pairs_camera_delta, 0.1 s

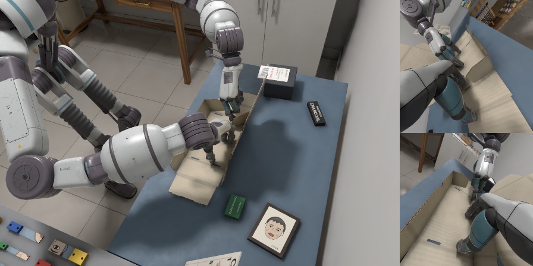R 67 53 1056, 15 65 75, 53 -69 49, 75, tips 21 10 153, 30 105 155, 6 105 154. L 142 -92 1154, 41 61 68, 28 -79 55, 60, tips 21 -3 153, 22 -113 154, 8 -54 93. Base. Camera 881, -8 -63 -78

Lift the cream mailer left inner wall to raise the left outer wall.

R: position x=+2 y=+17 z=+19 rotation rx=+0.3 ry=+0.5 rz=+0.6 grip=-15 thumb thumb_x=+7 thumb_y=+7 thumb_z=+1 index index_x=-1 index_y=-3 index_z=+0 middle middle_x=+0 middle_y=-1 middle_z=+0 | L: position x=+7 y=+16 z=-9 rotation rx=+0.6 ry=+3.5 rz=+0.0 grip=+1 thumb thumb_x=+0 thumb_y=+0 thumb_z=+0 index index_x=+0 index_y=-1 index_z=+0 middle middle_x=+1 middle_y=+0 middle_z=-1 | base forward=+0 left=+0 turn_left=+0.0
